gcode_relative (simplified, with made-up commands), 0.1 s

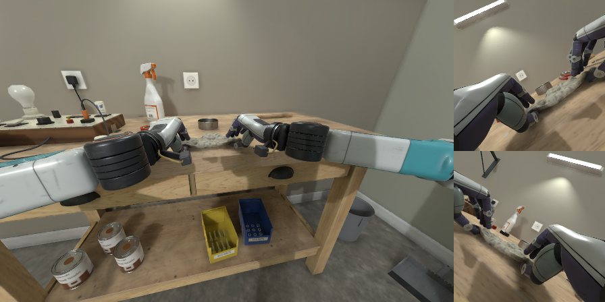R 636 -205 25, 68 28 -67, 68 10 73, 17, tips 14 32 122, 21 63 123, 4 63 123, -13 64 120, -27 64 108. L 657 -63 25, 63 -39 -67, -65 21 -73, 16, tips 15 -32 122, 21 -63 123, 4 -64 123, -12 -63 120, -28 -65 108. Camera 222 -32 183, 86 -32 -41, -35 -94 0

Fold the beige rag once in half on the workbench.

T1 G91 G1 X-1.1 Y0.2 Z0.5 A0.0 B0.0 C0.0 S16.8
T2 G91 G1 X-1.1 Y0.3 Z0.5 A0.0 B0.0 C0.0 S16.9
